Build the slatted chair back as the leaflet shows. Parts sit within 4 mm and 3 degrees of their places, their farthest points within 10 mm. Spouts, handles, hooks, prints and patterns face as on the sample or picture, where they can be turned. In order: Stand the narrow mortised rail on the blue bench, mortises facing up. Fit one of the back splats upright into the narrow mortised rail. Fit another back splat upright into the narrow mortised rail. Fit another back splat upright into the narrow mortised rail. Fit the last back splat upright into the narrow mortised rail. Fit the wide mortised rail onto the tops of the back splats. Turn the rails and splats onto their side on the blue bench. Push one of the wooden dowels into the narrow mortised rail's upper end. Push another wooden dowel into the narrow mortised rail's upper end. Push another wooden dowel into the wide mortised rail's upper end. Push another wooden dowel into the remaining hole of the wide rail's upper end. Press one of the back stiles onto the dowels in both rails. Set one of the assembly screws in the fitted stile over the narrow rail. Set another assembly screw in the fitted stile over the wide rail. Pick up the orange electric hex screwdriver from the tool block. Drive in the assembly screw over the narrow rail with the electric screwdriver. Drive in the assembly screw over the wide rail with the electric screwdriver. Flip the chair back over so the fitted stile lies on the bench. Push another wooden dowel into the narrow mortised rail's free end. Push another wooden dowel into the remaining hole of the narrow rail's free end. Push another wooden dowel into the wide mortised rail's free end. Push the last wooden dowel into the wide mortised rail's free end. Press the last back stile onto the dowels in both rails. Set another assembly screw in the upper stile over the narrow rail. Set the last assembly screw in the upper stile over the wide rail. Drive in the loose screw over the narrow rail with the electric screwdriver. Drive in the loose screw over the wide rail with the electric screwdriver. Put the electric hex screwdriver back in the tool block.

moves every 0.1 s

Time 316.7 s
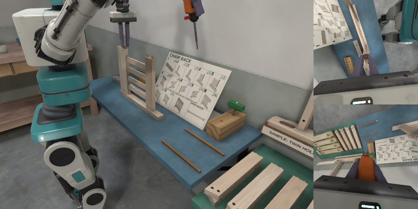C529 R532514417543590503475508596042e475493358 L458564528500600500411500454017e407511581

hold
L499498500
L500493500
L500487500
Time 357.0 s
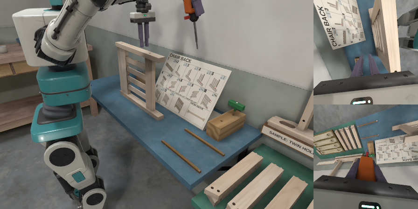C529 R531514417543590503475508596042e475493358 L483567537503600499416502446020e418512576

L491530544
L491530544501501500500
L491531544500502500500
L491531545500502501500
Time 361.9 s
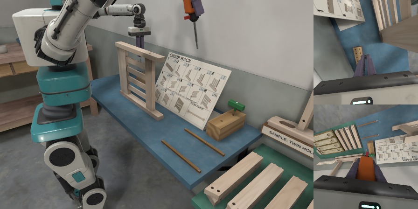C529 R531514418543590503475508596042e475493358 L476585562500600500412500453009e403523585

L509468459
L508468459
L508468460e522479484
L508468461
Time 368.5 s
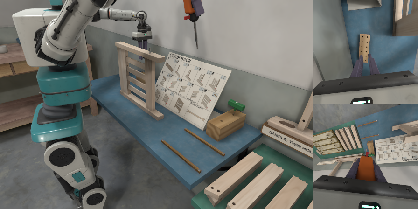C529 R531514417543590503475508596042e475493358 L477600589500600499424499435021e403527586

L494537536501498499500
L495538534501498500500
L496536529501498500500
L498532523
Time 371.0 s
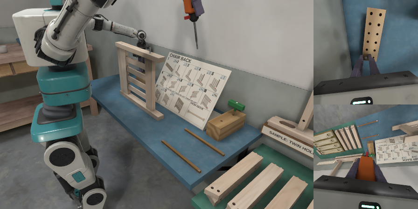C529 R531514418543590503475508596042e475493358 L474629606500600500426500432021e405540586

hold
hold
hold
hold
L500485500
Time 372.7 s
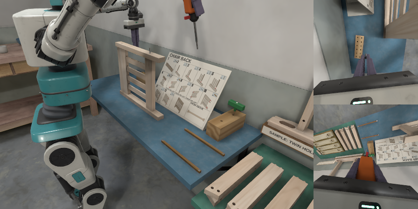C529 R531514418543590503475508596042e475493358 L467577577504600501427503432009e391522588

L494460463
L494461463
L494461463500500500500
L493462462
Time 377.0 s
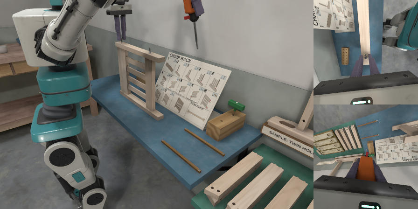C529 R531514417543590503475508596042e475493358 L453556534500600501426500432021e397504581

L500487501
L501476503
L503472510500500498500e495491497
L503474516500500497500e491493499
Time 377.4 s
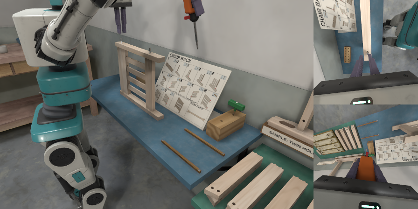C529 R532514417543590503475508596042e475493358 L454547536501600500426501432021e396502580

L503480517500500498500
L503487512501500498500
L502493506
hold
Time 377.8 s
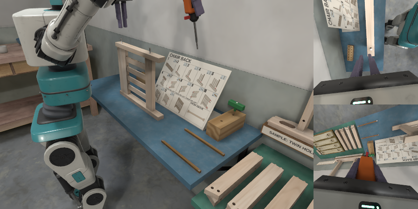C529 R531514417543590503475508596042e475493358 L455541541504600501427504432021e394501580

hold
hold
B500500504
B500500514
B500500528
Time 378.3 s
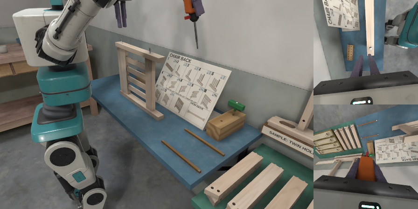C529 R532514420542590504473508596042e476493360 L453541542504600501428504431021e392501580

R499499502 L499500502 B500500542
L498500502 B500500553
R500499502 B500500562
B500500569
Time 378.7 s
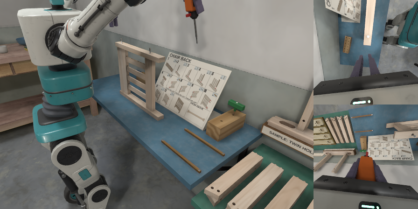C529 R535514443541590511458508591042e490493374 L438541551504600502439504421021e371501579

B500500572
B500500571
B500500567
B500500560
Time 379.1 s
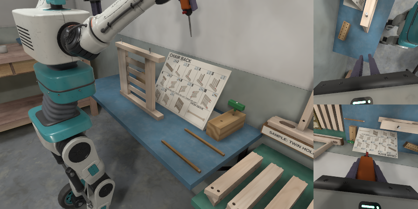C529 R534514474538591519440509579042e504493398 L415541559504600503458504409021e344501572

B500500550
B500500539
R500499498 B500500525
L501500499 B500500511
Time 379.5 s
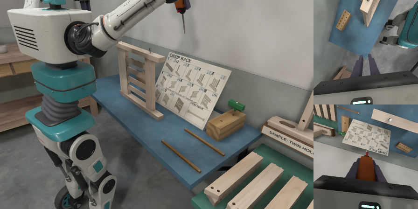C529 R530514492535590524430509571042e510493412 L402541561503600503469504405021e330501565

R500499498
hold
hold
hold
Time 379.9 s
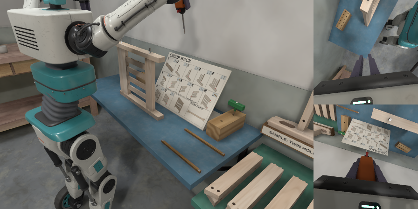C529 R530514491535590524430508571042e510493412 L402541561503600503470504405021e330501565

L505507498496502497530
L511515495492504494500
L514522494489506491500
L516524493488507489500
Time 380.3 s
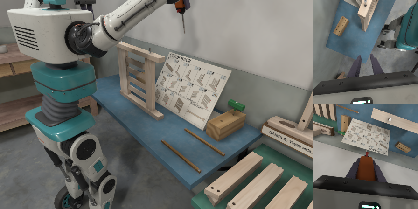C529 R530514492535590524430508571042e510493412 L405545560509599495466498406035e328506567

L517524492487507489500
L517524492487506488500
L518524493488506488500
L517524493488506487500
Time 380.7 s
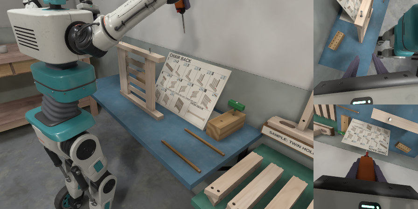C529 R530514492535590524430508571042e510493412 L413557556526592472454487412051e324516569

L517524493488506487500
L517523493488506487500
L517522493488506486500e496517501
L517522493489506486500
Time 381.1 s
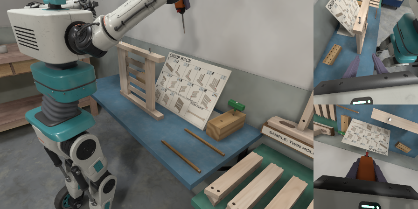C529 R530514492535590524430508571042e510493412 L420567553538581455444482419051e321525570

L517522493489505486500
L516523494489504486500
L516522495489504486500
L516521494490505485500
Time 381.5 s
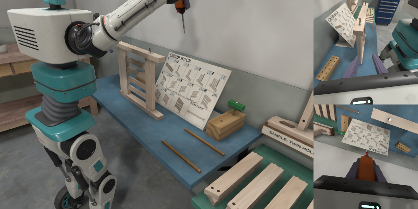C529 R530514492535590524430508571042e510493412 L428578550550560438433482428051e322535571

L516521494490504485500
L516522494490503485500
L516521495490503485500
L516521495490503485500
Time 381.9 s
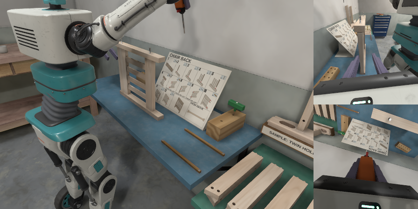C529 R530514492535590524430508571042e510493412 L436588548557537427425487435051e328546572

L515521495490502484500
L514521495490502485500
L514519496491501486500
L513516496492501487500e523526495
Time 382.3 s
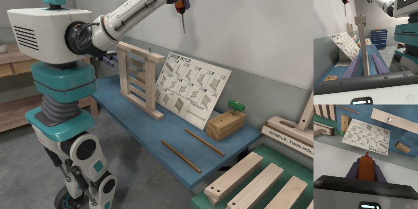C529 R530514492535590524430508571042e510493412 L442597546560512421421495439051e337561571

L509513497494501490500
L506509498496500494500
hold
L500501500500500499500
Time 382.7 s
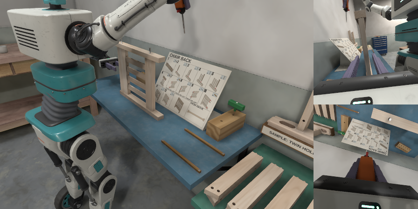C529 R530514492535590524430508571042e510493412 L445601545560500420420500440051e344568569

hold
hold
hold
L509500489
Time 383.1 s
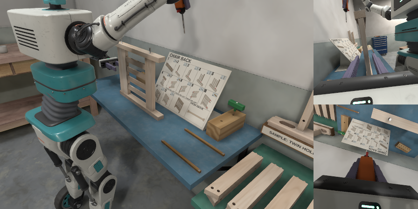C529 R530514492535590524430508571042e510493412 L445601544560500420420500440051e344568569

L518500476
L522499470500499500500
L522500470
L522500469
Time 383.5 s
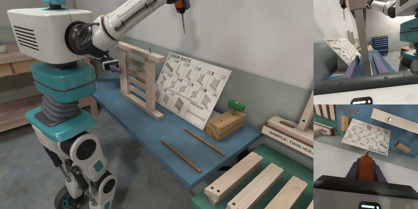C529 R530514492535590524430508571042e510493412 L455601531561500421421500439051e347570568

L521500471500499501500
L517500476e510502499
L513500482
L507500491
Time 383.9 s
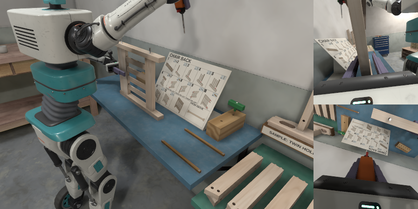C529 R530514492535590524430508571042e510493412 L462601522561500421421500439051e351572567

hold
L499500500
L500499500500500500460
L500500500500500500460
L500500500500500500460
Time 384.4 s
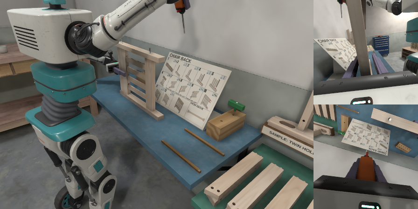C529 R530514492535590524430508571042e510493412 L462601522562500421421500438043e352572567

L499500500500500500460
L500500500500500500479
hold
hold
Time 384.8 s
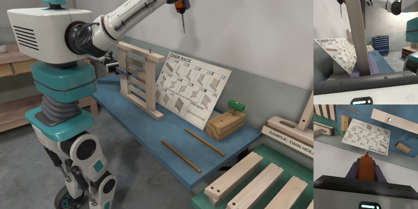C529 R530514492535590524430508571042e510493412 L462601521561500421421500439020e352572567

hold
R489503499498496502500 L500500500500499500500
R476507498497491504500
R467510498496487505500
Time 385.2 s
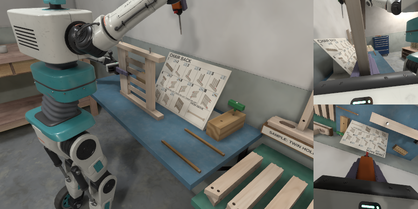C529 R525516491531592524426508566042e511494412 L462601521561500421421500439020e352572567

R463510497495485506500
R461511497495485506500
R460510497496485506500
R463508497497486506500
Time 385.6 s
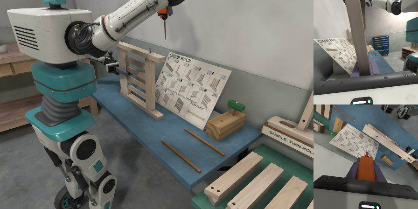C529 R510520490520595523413506550042e511495412 L462601521561500421421500439020e352572567

R468506497497487506500e499499499
R476505498498490505500
R483503499499493503500
R491501499
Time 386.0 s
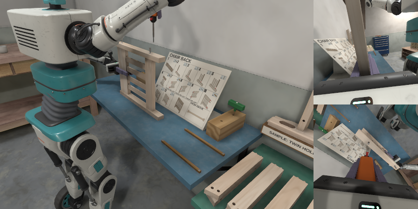C529 R497524489508597523405500533042e511495412 L462601521561500421421500439020e352573567

hold
hold
hold
hold
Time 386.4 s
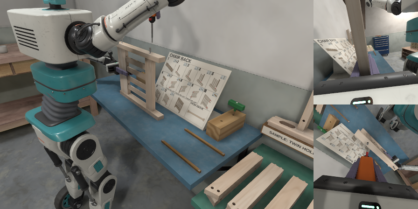C529 R496524489508597523405500532042e511495412 L462601521561500421421500439020e352573567

R497503495499500501500
R494507491
R494508488499500501500
R495507488
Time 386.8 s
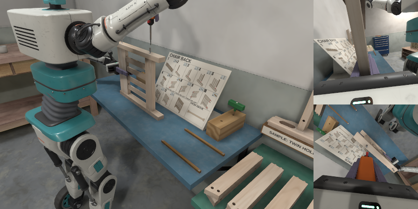C529 R495526486507597522405500532042e512497409 L462601521561500421421500439020e352573567

R498506493
R499505498
R500504500
R500505500
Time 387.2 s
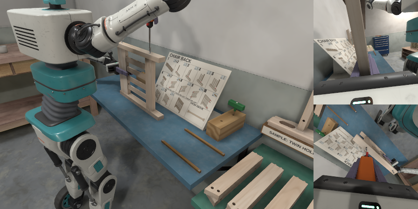C529 R494528484507597522405499532042e512498408 L462601521561500421421500439020e352573567

R500506500
R500506500
R500507500
R500507499
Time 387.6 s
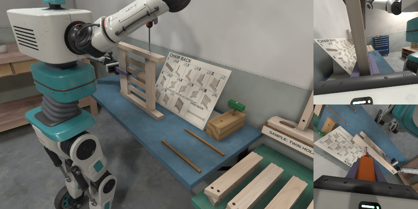C529 R494528484507597522405499532042e513499408 L462601521561500421421500439020e352573567

R501507498
R502506498
R503507499
R503507501
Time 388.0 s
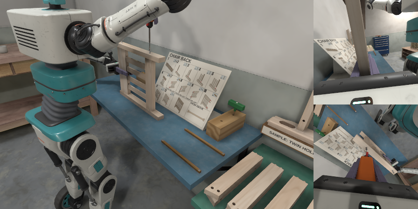C529 R494528484507597522405499532042e513499407 L462601521561500421421500439020e352573567

hold
R500507501
hold
R500508499
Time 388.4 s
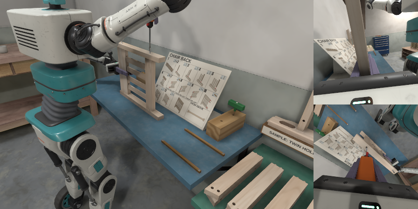C529 R494528484507597522405499532042e513499407 L462601521562500421421500438020e352573567

R500509499
R500511499
R500513499
R500515499
